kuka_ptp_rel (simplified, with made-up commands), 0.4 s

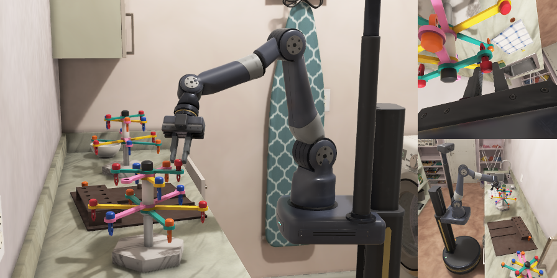R joints -23 23 83 40 56 -74, 483 311 285, 12 63 -77, -98 19 0, 21. Torso joints 594. Base. Camera 400 1821 633, 0 -98 -19, -100 0 0

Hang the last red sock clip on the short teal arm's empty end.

PTP_REL {A1 -0.24, A2 0.51, A3 0.85, A4 0.56, A5 -1.19, A6 -0.86}
GRIP(0.0)
